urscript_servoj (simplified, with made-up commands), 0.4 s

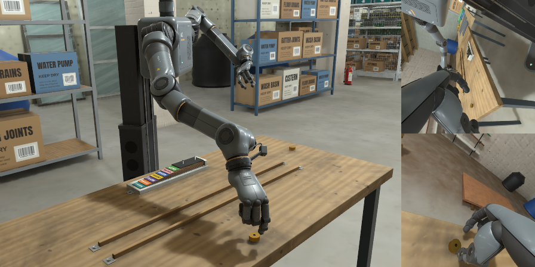R joints 17 50 1 44 25 -46 41, 483 -762 51, -2 -1 -100, 50 -86 0, 19, tips 17 22 123, 26 71 125, 6 44 75, -13 40 66. L joints 78 117 -121 120 -18 48 19, 384 301 218, 47 -26 -84, 35 93 -9, 36, tips 17 -10 113, 27 -82 114, 6 -44 74, -13 -40 66. Torso joints 801. Base. Camera 532 -1569 525, -21 94 -28, 98 21 -2
right: servoj([0.2935, 0.8804, 0.0228, 0.7635, 0.4376, -0.8099, 0.7132])
right: rq_move(205)
right: set_thumb([0.017, 0.022, 0.123])
right: set_index([0.026, 0.071, 0.125])
right: set_middle([0.006, 0.044, 0.075])
right: set_ring([-0.013, 0.040, 0.066])
left: servoj([1.3529, 2.0474, -2.1142, 2.0946, -0.3187, 0.8323, 0.3339])
left: rq_move(159)
left: set_thumb([0.017, -0.010, 0.113])
left: set_index([0.027, -0.082, 0.114])
left: set_middle([0.006, -0.044, 0.074])
left: set_ring([-0.013, -0.040, 0.066])
set_torso([0.801])
set_base([0.000, 0.000, 0.0000])

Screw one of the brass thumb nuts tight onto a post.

right: servoj([0.2900, 0.8597, 0.0126, 0.7455, 0.4180, -0.7813, 0.7304])
right: set_index([0.026, 0.071, 0.124])
left: rq_move(157)
left: set_middle([0.006, -0.044, 0.075])
left: set_ring([-0.013, -0.041, 0.066])
set_base([0.000, 0.000, -0.0002])
